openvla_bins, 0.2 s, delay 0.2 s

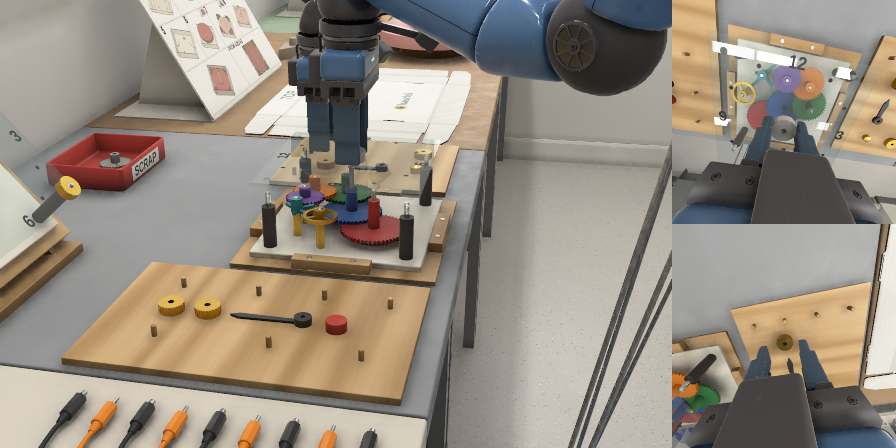R -18 -126 1239, 2 91 41, 23 -40 89, 42. L 18 -89 1011, 2 92 40, 22 -40 89, 33. Base. Camera 440, -1 -91 -40

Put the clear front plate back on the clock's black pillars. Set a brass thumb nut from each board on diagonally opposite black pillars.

128 128 128 128 128 128 113 128 132 130 128 128 128 0 128 128 128
